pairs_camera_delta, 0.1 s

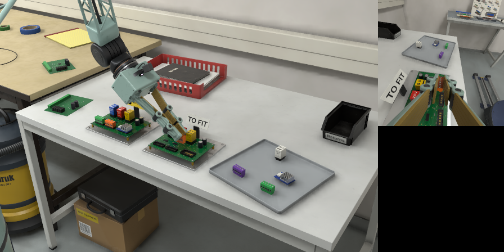R -37 16 1354, 64 76 -9, -58 41 -70, 14. Camera 753, -3 -88 -48

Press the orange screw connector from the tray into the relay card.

position x=-22 y=+7 z=+10 rotation rx=-0.2 ry=-0.1 rz=+0.7 grip=-14
